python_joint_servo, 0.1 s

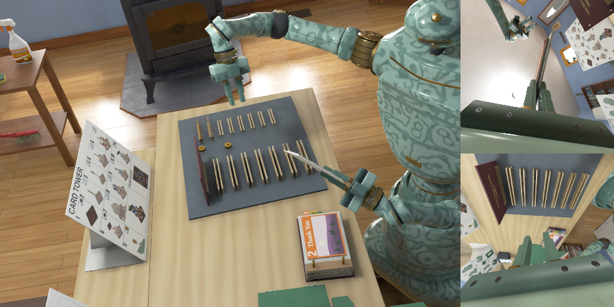R joints 126 69 -90 86 154 -118 -15, 515 -396 311, 18 36 -92, -97 25 -9, 24. L joints 28 -1 -15 109 108 -52 -12, 523 -21 259, 35 -85 40, 82 8 -56, 6. Torso joints 248. Base. Camera 1203 674 1257, -37 -64 -67, -77 62 -16
right.servo_j([2.198, 1.210, -1.569, 1.496, 2.687, -2.065, -0.255])
right.gripper.move(0.024)
left.servo_j([0.489, -0.017, -0.268, 1.895, 1.878, -0.912, -0.218])
left.gripper.move(0.006)
torso.move(0.248)
base.move(0.000, 0.000, 0.000)

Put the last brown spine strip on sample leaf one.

right.servo_j([2.164, 1.218, -1.604, 1.398, 2.617, -2.134, -0.272])
left.servo_j([0.422, 0.026, -0.295, 1.955, 1.721, -0.813, 0.034])
left.gripper.move(0.000)
